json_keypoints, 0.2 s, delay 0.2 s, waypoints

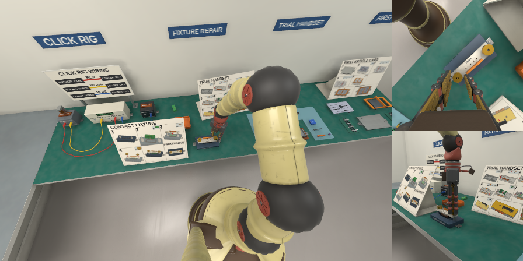R 508 139 79, -1 0 -100, 42 91 0, 36. Base. Camera 44 203 939, 49 7 -87, 15 -99 0
{"arm": {"points": [509.5, 139.3, 198.7, 496.6, 113.8, 78.8, 520.2, 164.7, 78.5]}, "base": [0.0, 0.0, 0.000]}

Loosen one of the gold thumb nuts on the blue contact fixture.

{"arm": {"points": [509.2, 139.0, 199.0, 481.2, 132.2, 79.2, 535.3, 147.2, 78.9]}}
